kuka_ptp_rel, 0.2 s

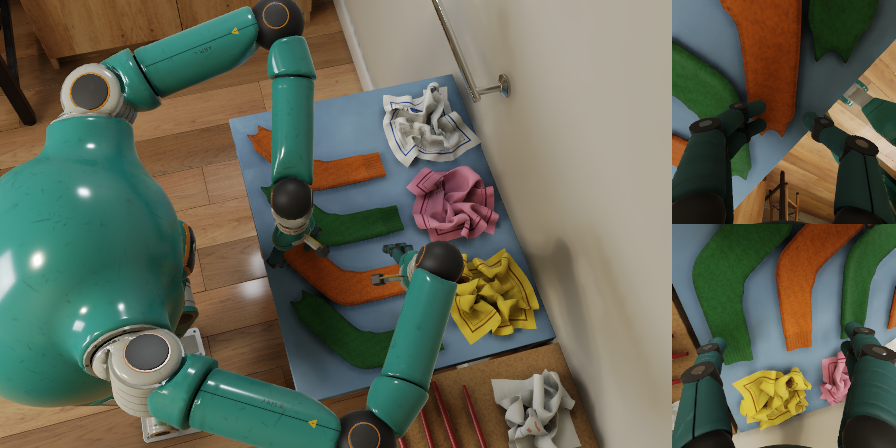R joints 105 63 -71 95 103 -82 -31, 527 -136 872, -8 21 -97, 9 98 20, 126, tips 0 -75 146, 12 74 147, -12 74 147. L joints 123 41 -98 121 -90 67 -43, 359 6 803, 1 -1 -100, -85 -52 0, 40, tips 0 29 145, 12 -27 146, -12 -28 146. Torso joints 390. Base. Camera 228 -532 2180, 15 38 -91, 96 -27 5

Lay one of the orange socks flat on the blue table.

R: PTP_REL {A1 4.50, A2 -4.10, A3 -5.42, A4 -2.17, A5 -1.81, A6 -0.11, A7 0.58}
L: PTP_REL {A1 -0.47, A2 -0.25, A3 -0.27, A4 -0.26, A5 -0.29, A6 -0.26, A7 -0.06}
L: GRIP(40.0)
SET_torso({t1 2.5})
